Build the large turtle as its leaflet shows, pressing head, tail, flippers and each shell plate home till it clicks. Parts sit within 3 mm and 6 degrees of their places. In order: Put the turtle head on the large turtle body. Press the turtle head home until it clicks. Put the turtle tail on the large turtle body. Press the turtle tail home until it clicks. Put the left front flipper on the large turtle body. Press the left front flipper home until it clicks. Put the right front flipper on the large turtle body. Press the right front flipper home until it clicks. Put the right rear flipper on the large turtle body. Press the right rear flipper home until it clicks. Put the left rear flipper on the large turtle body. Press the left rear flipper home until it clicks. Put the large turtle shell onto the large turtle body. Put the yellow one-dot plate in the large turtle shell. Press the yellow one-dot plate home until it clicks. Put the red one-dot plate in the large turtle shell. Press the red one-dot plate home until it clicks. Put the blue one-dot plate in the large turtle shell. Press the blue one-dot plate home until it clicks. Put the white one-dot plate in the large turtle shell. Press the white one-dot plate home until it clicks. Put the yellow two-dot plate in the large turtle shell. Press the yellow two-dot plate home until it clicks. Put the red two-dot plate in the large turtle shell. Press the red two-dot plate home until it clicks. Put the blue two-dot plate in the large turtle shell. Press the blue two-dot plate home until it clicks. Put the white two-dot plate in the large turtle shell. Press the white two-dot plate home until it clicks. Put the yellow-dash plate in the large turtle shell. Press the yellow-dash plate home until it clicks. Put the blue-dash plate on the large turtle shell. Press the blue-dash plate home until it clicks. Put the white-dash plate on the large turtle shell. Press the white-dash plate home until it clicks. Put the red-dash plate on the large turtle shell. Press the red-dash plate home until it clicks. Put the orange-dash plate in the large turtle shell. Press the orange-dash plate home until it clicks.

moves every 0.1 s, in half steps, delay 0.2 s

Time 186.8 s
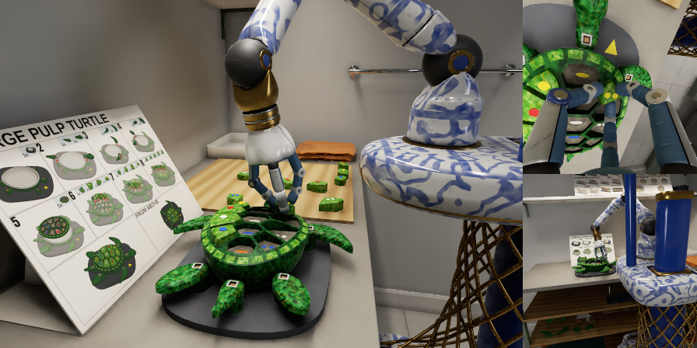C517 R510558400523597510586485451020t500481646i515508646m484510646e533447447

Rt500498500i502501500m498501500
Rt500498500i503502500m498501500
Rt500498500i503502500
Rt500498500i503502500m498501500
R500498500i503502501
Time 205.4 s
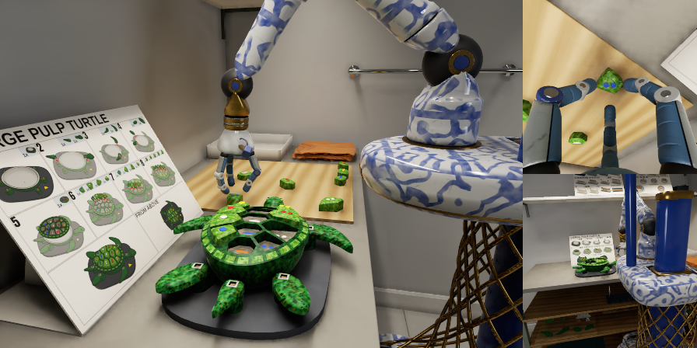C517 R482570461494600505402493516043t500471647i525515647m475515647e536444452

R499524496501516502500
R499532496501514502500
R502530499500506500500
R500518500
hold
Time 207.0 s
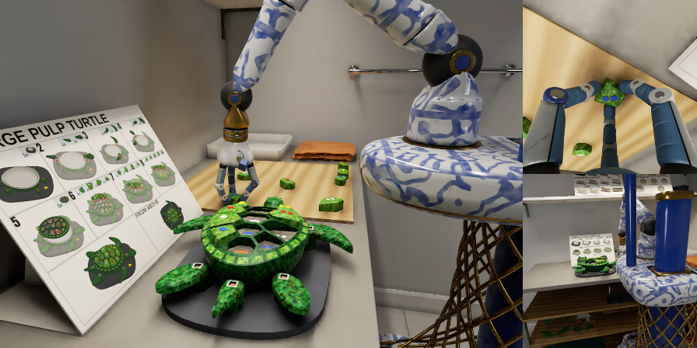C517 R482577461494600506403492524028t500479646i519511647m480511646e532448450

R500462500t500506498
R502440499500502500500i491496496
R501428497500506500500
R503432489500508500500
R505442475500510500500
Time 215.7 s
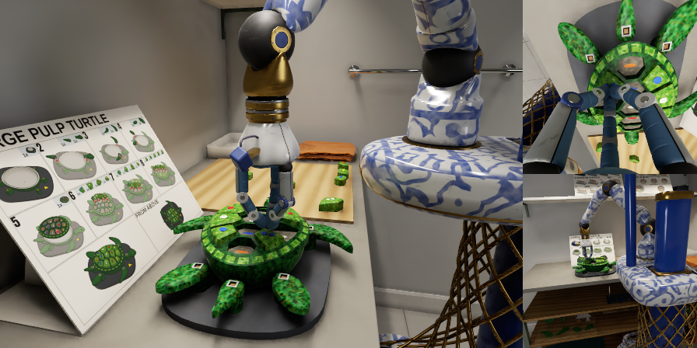C517 R503551372500600500438500578000t500492647i507504647m493504647e557436405

R531496576499510496500t500479499i522513500m478513500
R539508595498514494500t500485500
R545516607498520494500t500493500m493504500
R548520615498522494500
R548522617498524492500
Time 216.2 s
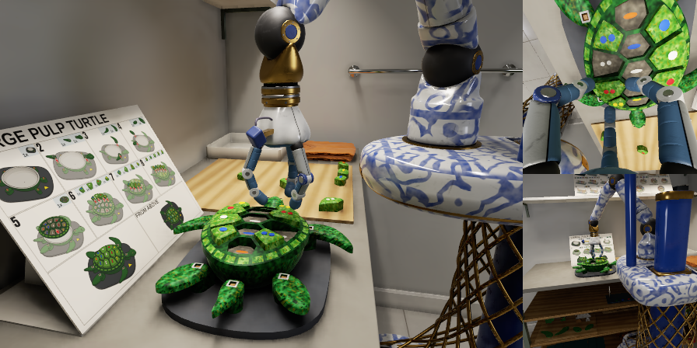C517 R511550393503600498446503584052t500466647i529517647m471517647e560428416

R549522619498526492500
R548520617498526492500
R548520617499526492500
R546520611499522492500
R541522600499520492500
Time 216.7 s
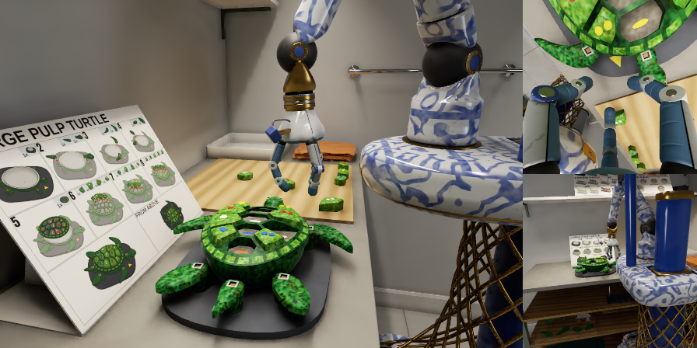C517 R524556423508600494467508594054t500465647i530518647m470517647e561424431

R532526580500516494500
R524532562501510496500
R516540537501508497500
R508542518501506497500
R502526506
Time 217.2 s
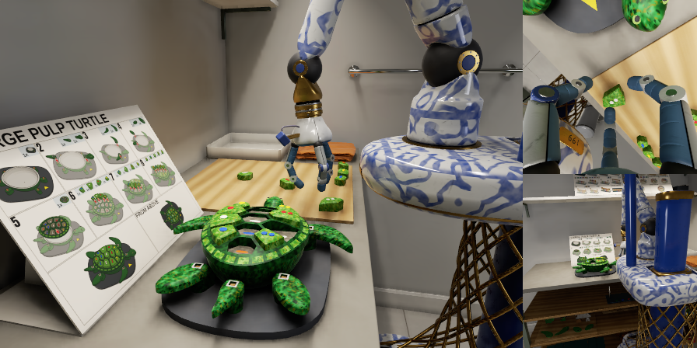C517 R531564443511599492480510597054t500465647i530518647m470517647e554427440

R500508500
hold
hold
B500499500
B496494500
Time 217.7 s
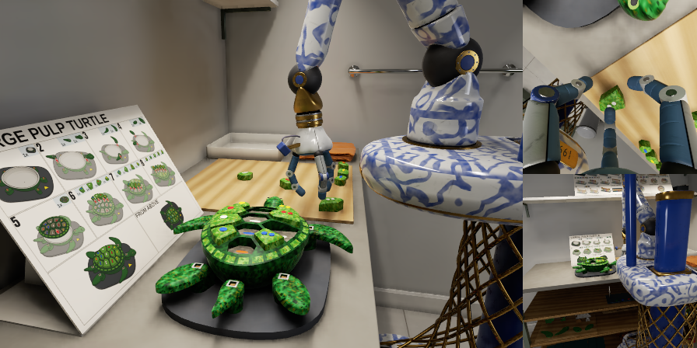C517 R532567443512599492481510598054t500465647i530518647m470517647e551429441

B489485500
B483478500
B482476500
B486481500
hold
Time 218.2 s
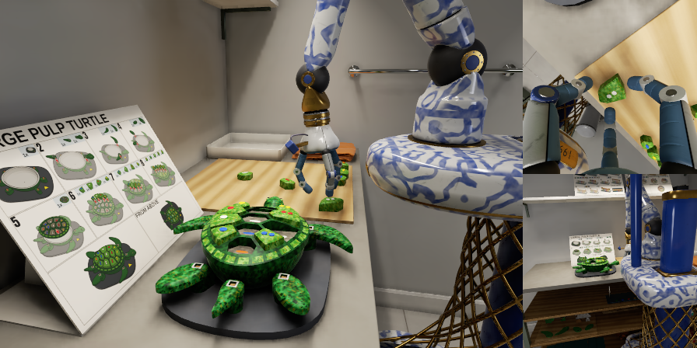C517 R539567450512599492481510598054t500465647i530518647m470517647e558429447

hold
hold
hold
hold
hold
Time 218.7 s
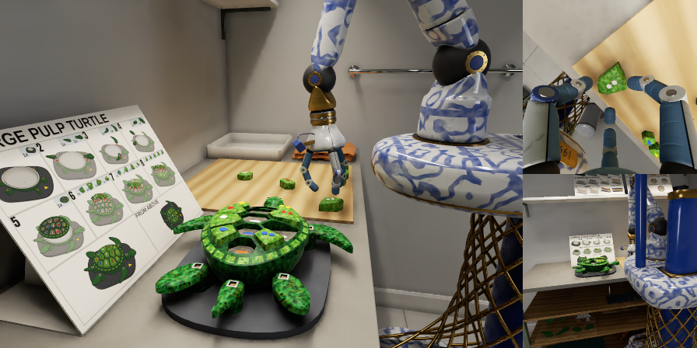C517 R541567451512599492481510598054t500465647i530518647m470517647e561429449

hold
R501522502
R503542501
R500548500
R500538500
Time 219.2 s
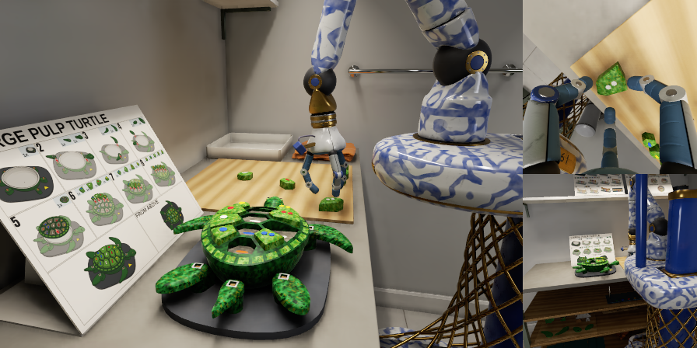C517 R541572451512599492481510598054t500465647i530518647m470517647e557432450

R502522499
hold
hold
hold
Rt500504500i498498500m503498500
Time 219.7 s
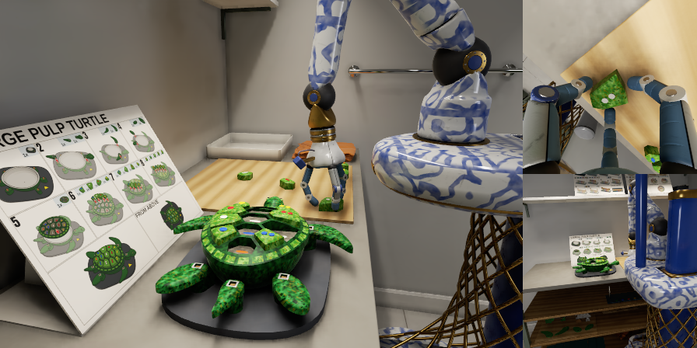C517 R541577451512599492481510598054t500465647i530518647m470517647e552436452

Rt500506500i493496500m508495500
Ri490494500m506496500
Rt500506500i495498500m505497500
Rt500503500i495497500m501499500
Rt500504498i497498498m505497498
Rt500507497i493495497m510494496
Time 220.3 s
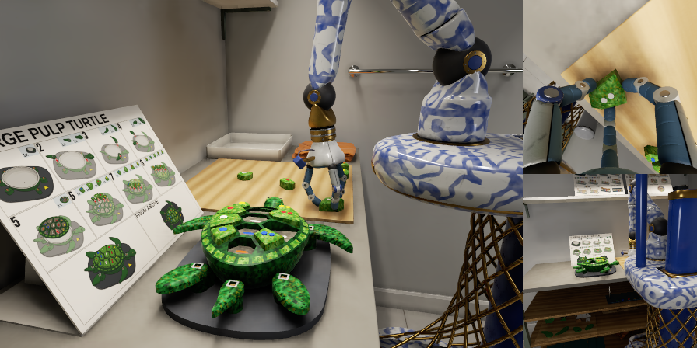C517 R541577451512599492481510598041t500471647i524514647m475514647e552436452

Ri492495496m511494496
R500496500m509494497
R497480499
R496462493500498500500t500506498i494497498m507495497
R490454476499484503500
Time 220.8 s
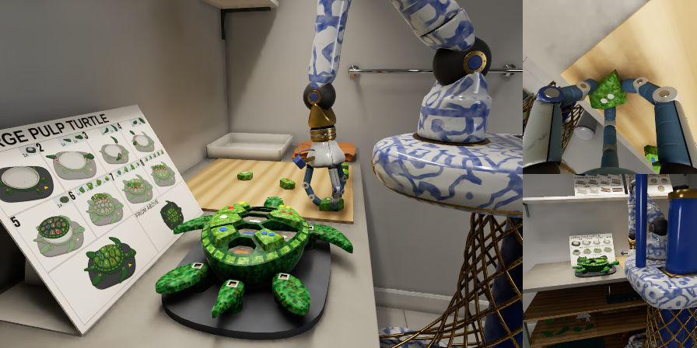C517 R541576451512599492481510598038t500472646i523513646m477513647e553435451

R483456461497464505500
R475460447496444508500t500505498i495498498m506496497
R470466438497432509500
R471472436497426511500i494497498m507496497
R471478438497422511500t500506498i493496497m508495497
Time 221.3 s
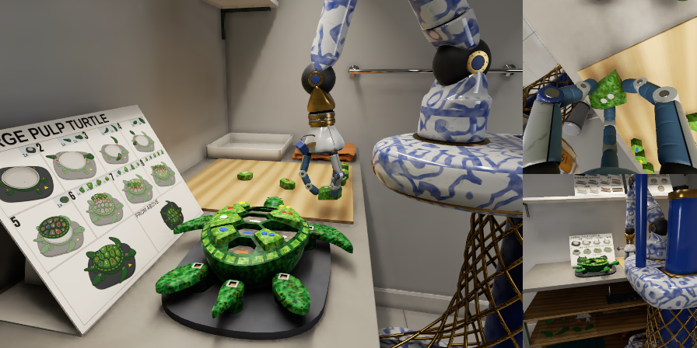C517 R537565442510599494453510588039t500472646i523513646m477513646e563428444

R472480440497420509500
R473480443499422509500
R474480445501424508500
R476482447501424508500
R477484449500424506500
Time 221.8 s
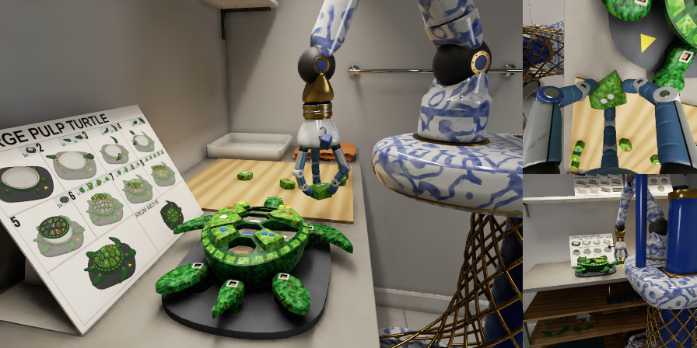C517 R530559426503600497407504536038t500472646i523513646m477513646e566426439

R477484449502422506500
R477482449504424505500
R477482449504424507500
R477482449504424507500
R475482447506422504500
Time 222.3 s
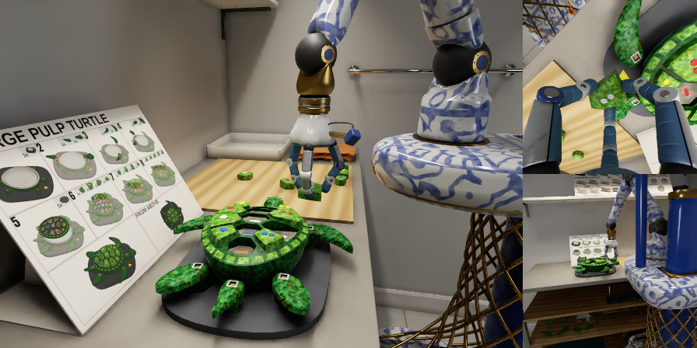C517 R524555414499600500403499474038t500472646i523513646m477513646e566427436

R474482445508424504500
R476482445508424504500
R475480443508424504500
R472480440509422503500
R468480435509424503500
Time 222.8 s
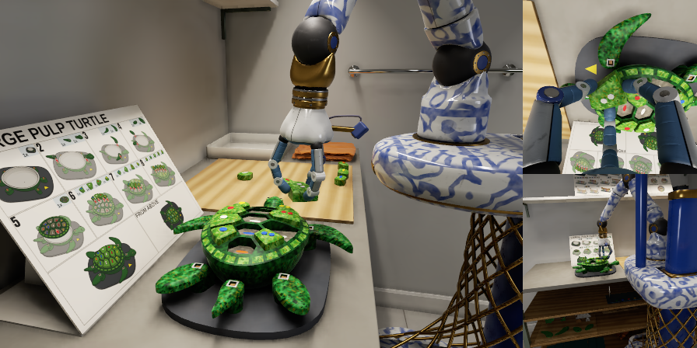C517 R517550399492600504449499414038t500472646i523513646m477513646e564429433

R470482432509428501500
R473494442509442501500
R479510454507456502500
R488526470504476501500
R496534487
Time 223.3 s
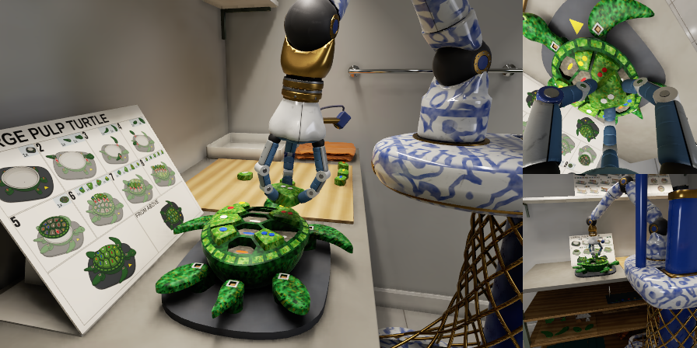C517 R510547383488599507507508401038t500472646i523513646m477513646e558435427

R497524497
R500510500
hold
hold
R502504499499498496500
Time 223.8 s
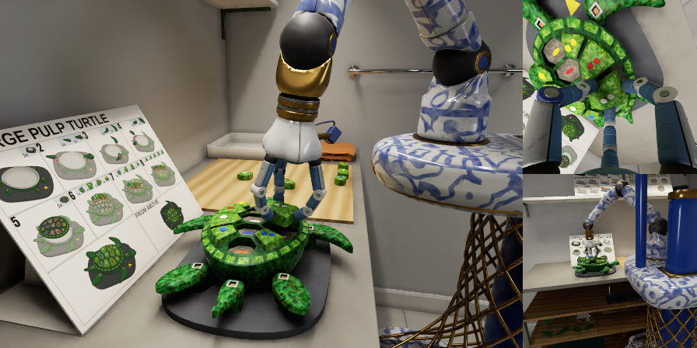C517 R509552380487599507514509401038t500472646i523513646m477513646e556439425

R505510496496496495500
R503514497497496497500
R502512499i493496498m508494497
R499508503
R495506504
